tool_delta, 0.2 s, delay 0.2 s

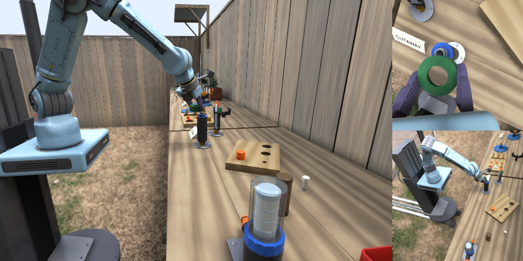R 17 131 778, 41 84 36, 67 -1 -75, 54. Camera 304, 0 28 96, 100 1 0

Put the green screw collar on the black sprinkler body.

R514500519500500500490
